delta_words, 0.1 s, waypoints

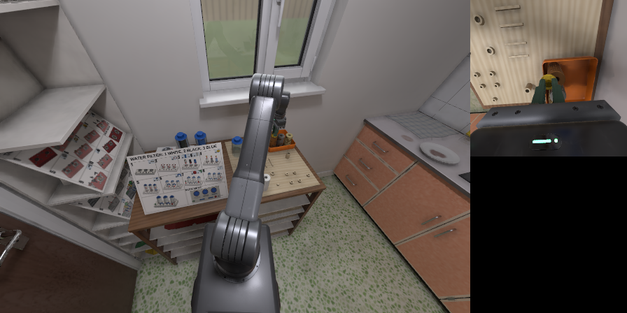R 243 621 793, 0 100 0, -23 0 97, 12. Base. Camera 777, 0 72 69, 100 0 0

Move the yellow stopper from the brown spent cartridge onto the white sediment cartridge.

R left 20 up 4 near 69 tipaway 0 close 12 B500500500
